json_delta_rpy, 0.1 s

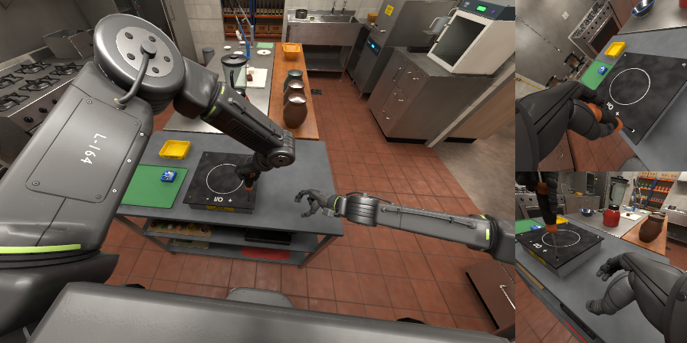R 418 -117 173, -13 51 -85, 97 25 1, 44, tips 12 11 104, 20 67 105, 5 68 105, -8 34 55, -18 33 50. L 472 70 254, 0 0 -100, -26 -97 0, 24, tips 13 -19 104, 20 -54 105, 5 -57 105, -9 -36 47, -18 -35 43. Base. Head 6 51. Camera 130 6 721, 62 6 -78, 10 -99 0

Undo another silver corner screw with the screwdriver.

{"left": {"position": {"x": -0.7, "y": 0.4, "z": 1.6}, "rotation": {"roll": 0.1, "pitch": -0.1, "yaw": -0.9}, "grip": 0.11}}
